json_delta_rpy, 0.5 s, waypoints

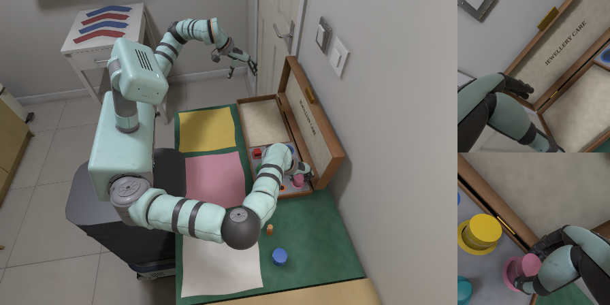R 636 -122 57, 2 -1 -100, 100 0 2, 30, tips 13 17 105, 18 60 106, 3 60 105. L 494 248 263, 0 0 -100, -100 0 0, 81, tips 13 10 103, 18 -89 104, 3 -90 105. Base. Camera 374 -582 883, 3 60 -80, 99 -13 -7

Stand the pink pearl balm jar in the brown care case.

{"right": {"position": {"x": 0.5, "y": -0.1, "z": -8.1}, "grip": 0.19, "thumb": {"thumb_x": 0.9, "thumb_y": 9.7, "thumb_z": -1.5}, "index": {"index_x": -0.5, "index_y": -7.0, "index_z": -1.3}, "middle": {"middle_x": -0.3, "middle_y": -3.5, "middle_z": -1.3}}, "left": {"position": {"x": 0.1, "y": 0.1, "z": -0.1}, "rotation": {"roll": 0.0, "pitch": -0.1, "yaw": 0.0}}}
